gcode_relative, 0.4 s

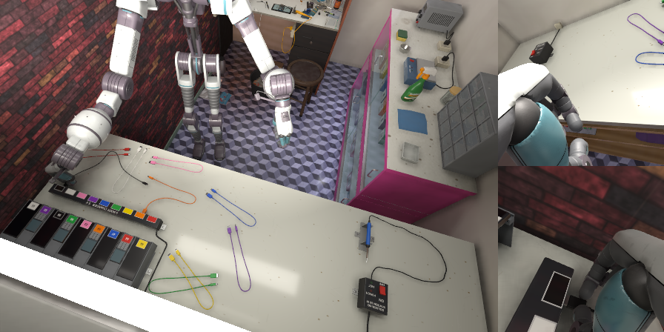R 801 -495 20, 13 -3 -99, -34 -94 -1, 2, tips 24 41 134, 27 72 135, 9 56 78. L 621 482 201, 0 1 -100, -94 -34 -1, 2, tips 24 -42 133, 27 -75 135, 9 -54 93. Base. Camera 1285 329 1102, -50 2 -86, -4 100 5

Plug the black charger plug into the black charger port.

T1 G91 G1 X5.0 Y-1.3 Z0.2 A-0.1 B-0.5 C0.0 S0.0
T1 M100 (thumb) 1.6 9.9 -6.1
T1 M100 (index) 2.6 -9.2 -6.4
T2 G91 G1 X0.0 Y0.0 Z0.0 A0.0 B0.0 C0.0 S2.6
